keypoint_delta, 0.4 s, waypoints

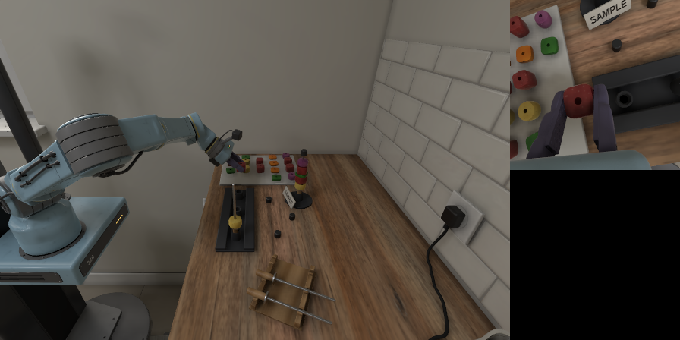R -45 402 708, 75 66 -5, -7 0 -100, 28. Camera 503, 0 50 87, 100 -1 0

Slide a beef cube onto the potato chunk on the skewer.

R478437362498500501502499511
